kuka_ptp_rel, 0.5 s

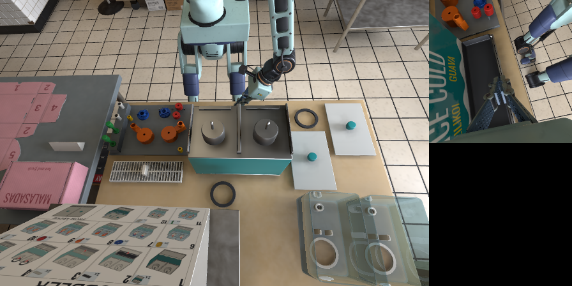R joints -30 46 12 121 -46 43 -7, 326 123 53, 0 -48 -88, -100 2 -1, 2. Torso joints 348. Base. Camera 829 93 780, -41 -8 -91, -3 100 -7

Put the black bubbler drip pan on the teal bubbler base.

PTP_REL {A1 -0.14, A2 0.10, A3 -0.03, A4 -0.01, A5 -0.03, A6 0.03, A7 0.13}
GRIP(17.5)
